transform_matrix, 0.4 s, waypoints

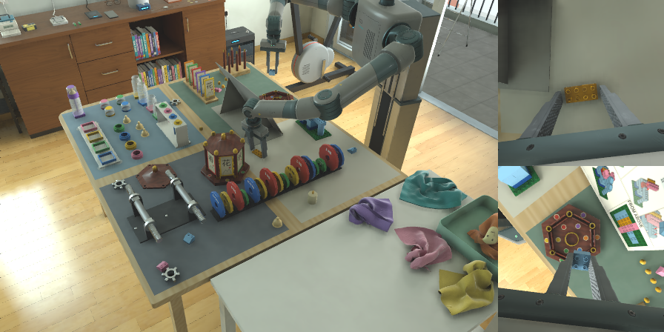R 457 -323 974, 0 0 -100, 89 -46 0, 31. L 673 109 799, -15 -8 -99, -45 89 0, 74. Base. Camera 1176 1614 2024, -22 -74 -64, -96 29 0
right matrix: 0.460 0.888 0.000 0.457 0.888 -0.460 0.004 -0.323 0.004 -0.002 -1.000 0.974; gripper: 0.031
left matrix: -0.880 -0.450 -0.150 0.673 -0.443 0.893 -0.077 0.109 0.169 -0.001 -0.986 0.799; gripper: 0.074
base: 0.000 0.000 0.000

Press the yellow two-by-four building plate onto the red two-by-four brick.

right matrix: 0.460 0.888 -0.007 0.456 0.888 -0.460 -0.002 -0.322 -0.005 -0.005 -1.000 0.974; gripper: 0.000
left matrix: -0.883 -0.445 -0.152 0.673 -0.438 0.896 -0.079 0.108 0.172 -0.003 -0.985 0.793; gripper: 0.034
base: 0.000 0.000 -0.001
